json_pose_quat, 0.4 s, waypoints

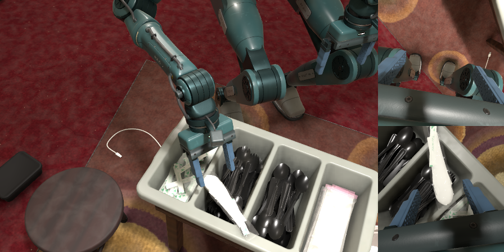R 439 -392 436, 42 9 -90, 22 -97 0, 70. L 288 -3 522, 0 0 -100, 0 -100 0, 110. Camera 854 -592 1140, -61 20 -77, 31 95 0
{"right": {"position": [0.439, -0.392, 0.436], "rotation": [0.024, -0.970, -0.110, -0.217], "gripper": 0.070}, "left": {"position": [0.288, -0.003, 0.522], "rotation": [0.002, -1.000, 0.001, 0.000], "gripper": 0.110}}

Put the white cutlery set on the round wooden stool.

{"right": {"position": [0.439, -0.392, 0.430]}, "left": {"position": [0.288, -0.003, 0.516], "rotation": [0.000, -1.000, 0.000, 0.000]}}
